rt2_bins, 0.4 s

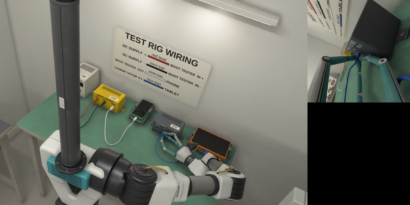R 618 -146 39, 51 85 -10, -10 -6 -99, 1, tips 0 -13 197, 4 2 199, -3 2 199. Base. Camera -427 -312 1233, 71 18 -68, 38 -91 16

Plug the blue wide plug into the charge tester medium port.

0 127 126 129 121 130 129 175 128 128 128 128 128 128 128 128 128 128 128 128
